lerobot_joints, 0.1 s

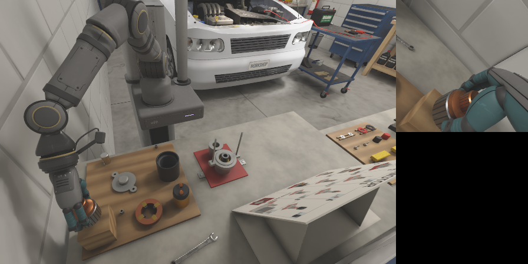R joints 21 36 -20 87 54 38 -70, 535 -263 959, 0 0 -100, 100 -4 0, 44, tips 13 10 105, 18 66 105, 4 67 106. Torso joints 561. Base. Camera 799 -112 1379, -68 30 -67, 37 93 4
{"j1.pos": 21.3, "j2.pos": 35.6, "j3.pos": -20.3, "j4.pos": 87.1, "j5.pos": 54.3, "j6.pos": 38.3, "j7.pos": -70.3, "grip.pos": 54, "thumb_x.pos": 12.7, "thumb_y.pos": 10.0, "thumb_z.pos": 104.7, "index_x.pos": 17.8, "index_y.pos": 66.1, "index_z.pos": 105.4, "middle_x.pos": 3.6, "middle_y.pos": 66.9, "middle_z.pos": 105.7, "t1.pos": 561.1, "forward.pos": 0.0, "left.pos": 0.0, "turn_left.pos": 0.0}

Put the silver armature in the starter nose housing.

{"j1.pos": 17.7, "j2.pos": 31.5, "j3.pos": -25.3, "j4.pos": 83.9, "j5.pos": 49.4, "j6.pos": 44.7, "j7.pos": -63.1, "grip.pos": 36, "thumb_x.pos": 15.1, "thumb_y.pos": 45.4, "thumb_z.pos": 94.5, "index_x.pos": 16.9, "index_y.pos": 42.0, "index_z.pos": 99.3, "middle_x.pos": 4.2, "middle_y.pos": 52.7, "middle_z.pos": 102.0, "t1.pos": 561.3, "forward.pos": 0.2, "left.pos": 0.0, "turn_left.pos": 0.0}
